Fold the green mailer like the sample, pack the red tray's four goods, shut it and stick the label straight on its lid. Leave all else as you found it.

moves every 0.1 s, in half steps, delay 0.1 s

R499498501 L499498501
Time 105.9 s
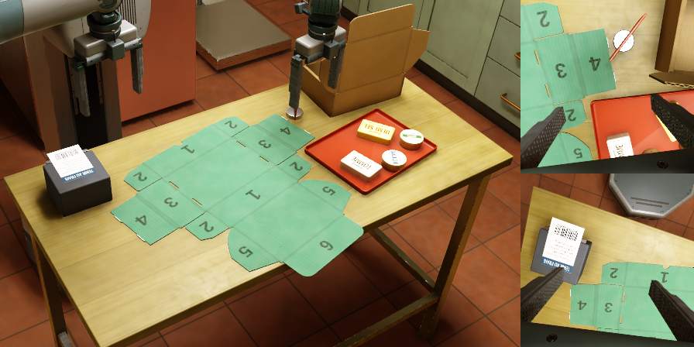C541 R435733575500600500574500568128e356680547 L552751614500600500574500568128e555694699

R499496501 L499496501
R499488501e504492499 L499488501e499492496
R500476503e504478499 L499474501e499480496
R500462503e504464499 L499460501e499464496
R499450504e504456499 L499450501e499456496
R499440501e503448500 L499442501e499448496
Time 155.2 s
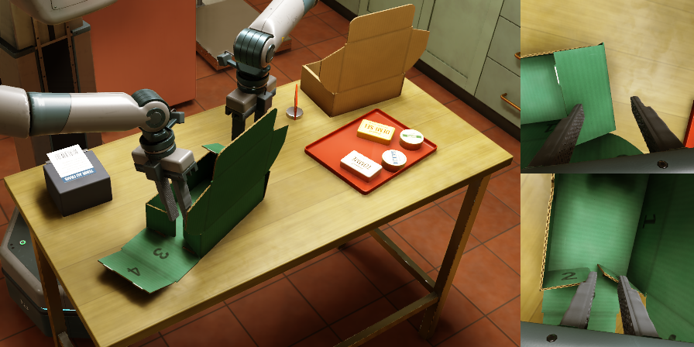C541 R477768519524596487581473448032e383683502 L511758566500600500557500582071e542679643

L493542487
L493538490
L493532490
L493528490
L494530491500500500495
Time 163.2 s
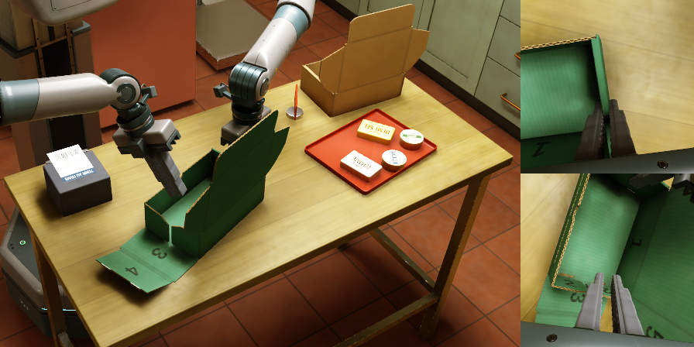C541 R475755529546588492583454468013e368680499 L510775563501600500558500581008e538689641

R509494555495466472500
R512494558495466472493
R516494562498466472500
R523496567498464472500
R536500574496464470500
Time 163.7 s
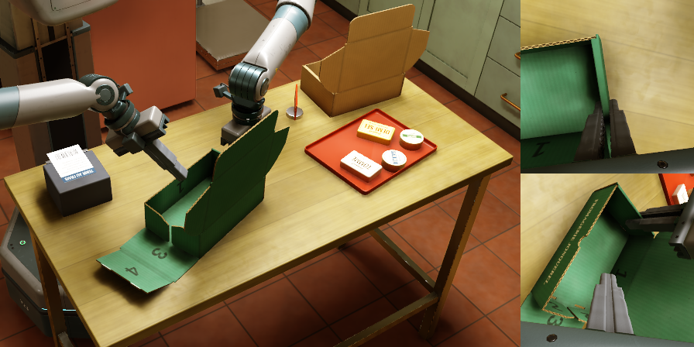C541 R478754542565576505576436491000e361687500 L510775563500600500558500581008e538689641

R548502581496466470500e521540510
R564506591496466470500
R576508599495466472500
R583512600496468473500
R581514597496470473500
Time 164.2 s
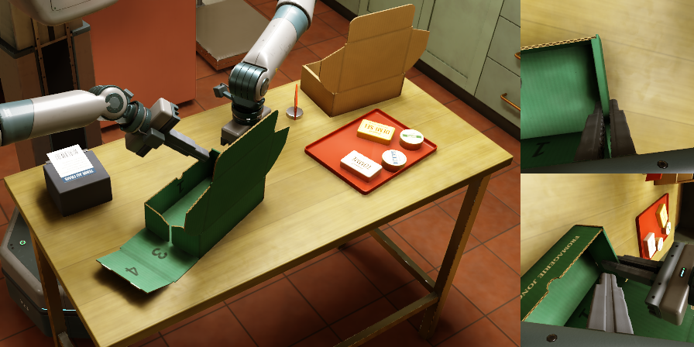C541 R492755561576561521560421511000e370698503 L510775563500600500558500581008e538689641

R558530572497478480500e545570532
R535540544499486487500e519570531
R515534519
hold
hold
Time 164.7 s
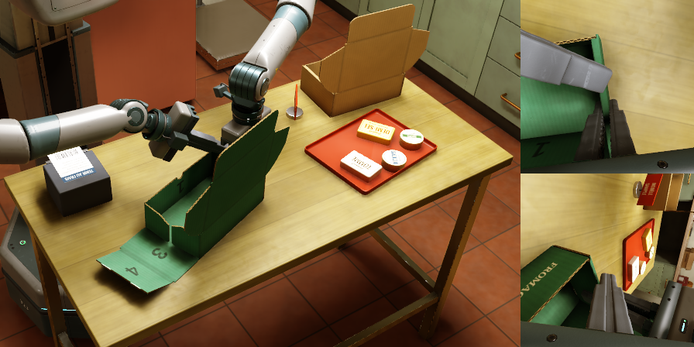C541 R500761571579554529551416518000e375710509 L510775563500600500558500581008e538689641

hold
R499508501 L500516503499498501508
R499516501e496520510 L500518503
R500522500e493528513 L500520503
R500528500e494528514 L500522503500498500508
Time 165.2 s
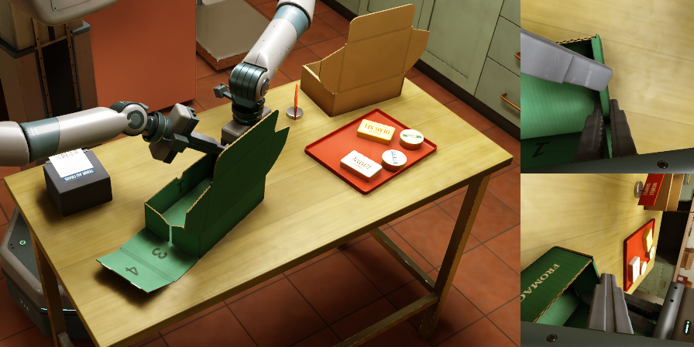C541 R500762571580553529550415518000e374712510 L510775563500600499558500581009e538689641

R500534500e498524513 L500526503
R500542500 L499524501
R500548500 L500524500
R500554500 L500524500
R500554500 L500524500
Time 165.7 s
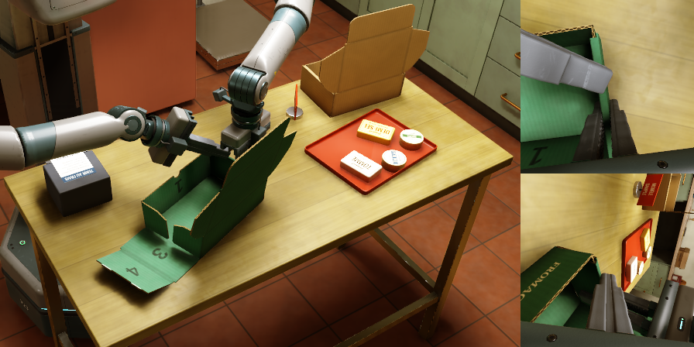C541 R500763571582550529546413518000e372716511 L510778563501600500558500582010e538691640

L500526500e496508496
L500526500
L501524499
L501524499
L501524499
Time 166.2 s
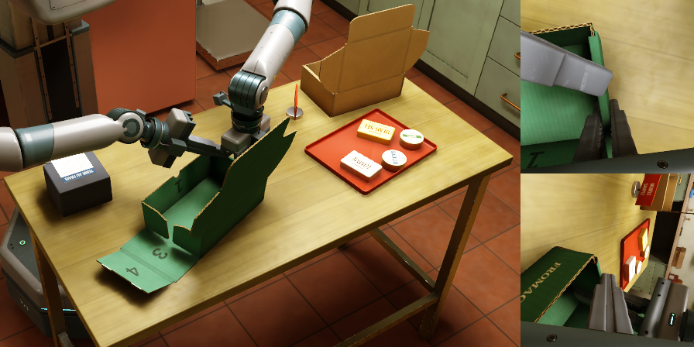C541 R500763571582549530545413518000e371716512 L510781563501600500558500582010e537692640

hold
hold
hold
hold
hold
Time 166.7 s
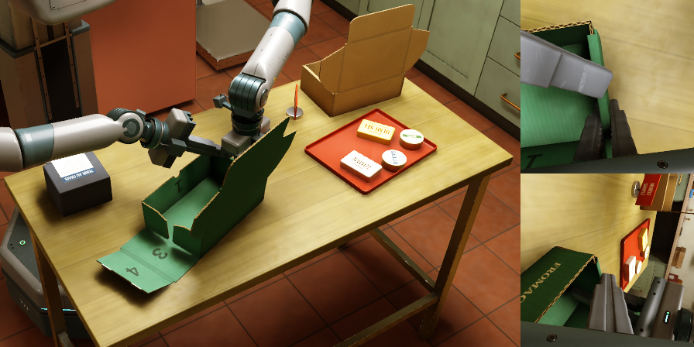C541 R500763571582549530545413518000e371717512 L510782563501600500558500582010e537692640

hold
hold
hold
hold
hold
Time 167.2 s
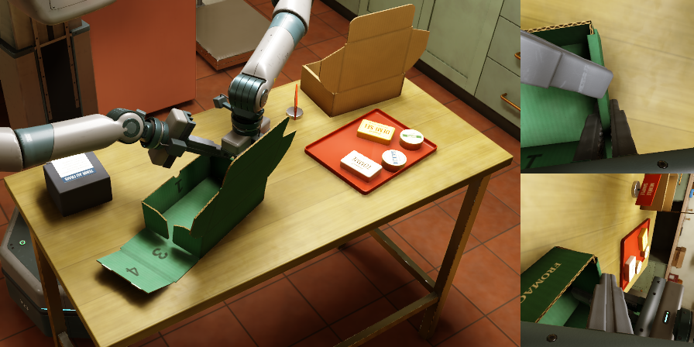C541 R500763571582549530545413518000e371717512 L510782563501600500558500582010e537693640

hold
hold
hold
hold
hold
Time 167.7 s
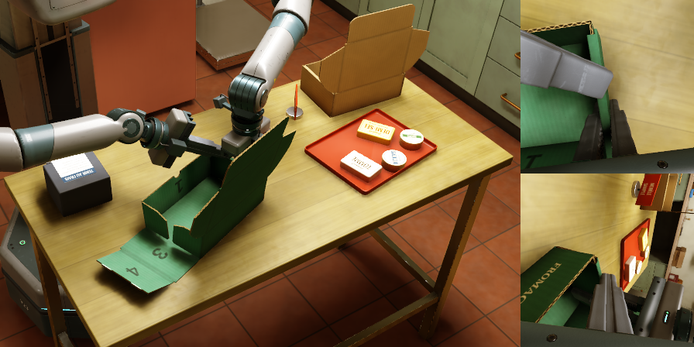C541 R500763571582549530545413517000e371717512 L510782563501600500558500582010e537693640

hold
hold
hold
hold
R500556500 L500510500501500501506
R500560500e514516512 L500514500
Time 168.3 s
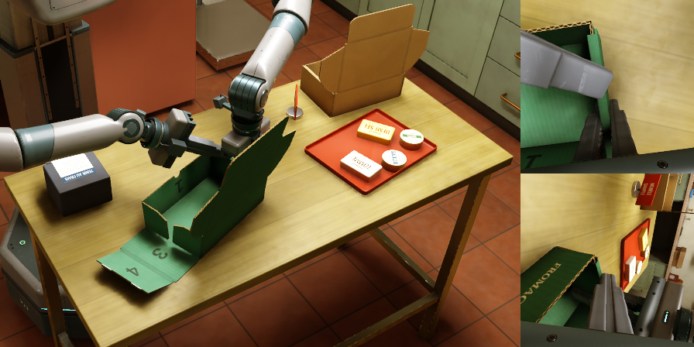C541 R500763571582549530545413517000e371717512 L510782563501600500558500582010e537693640

R500564500e511522514 L500516500
R500568500e511526517 L501518501
R500570500 L501520501
L501522501
hold
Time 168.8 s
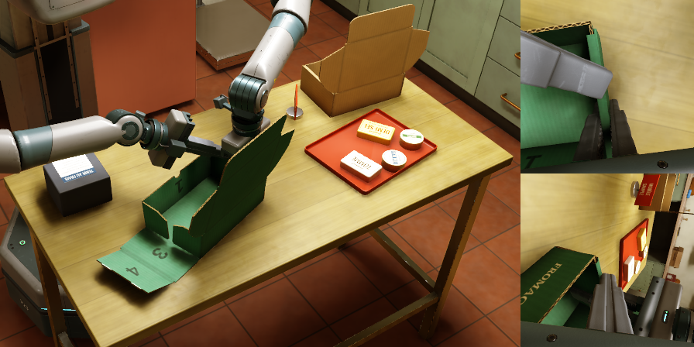C541 R500763571583547530544412517000e370719513 L510782563501600500558500581010e537693640

L501522501
hold
hold
hold
R500536500 L500514500500500500490
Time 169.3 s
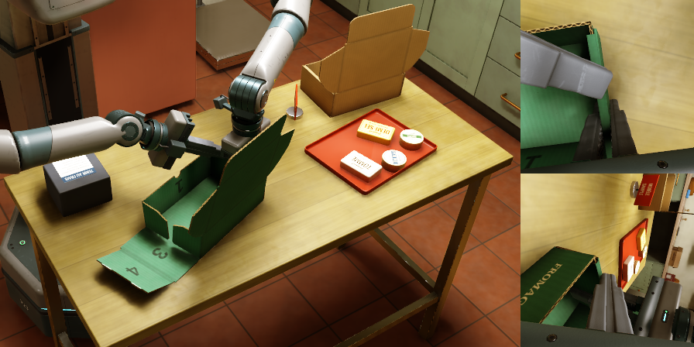C541 R500763571583547530544412517000e370720513 L510783563501600500558500581010e537693640

R500502500 L497506497
R499470499
R494442491496502513510
R477436464491496514506
R454456430486490520508e494364442
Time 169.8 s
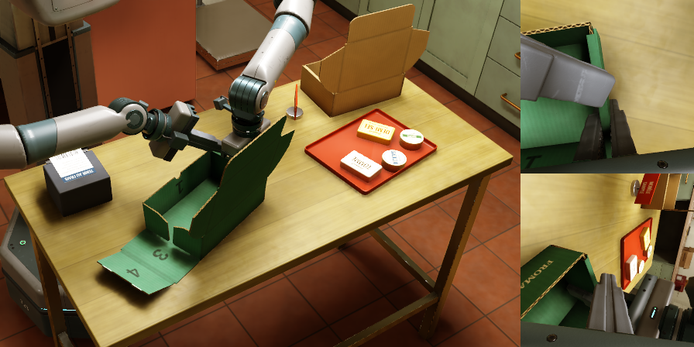C541 R499756569579555528551416519003e372711509 L510783562501600500558500581009e537693640

R439482403481484524500
R435496390481482527504
R432502387481482527500
R434502386481482527500
R432502387481482527500
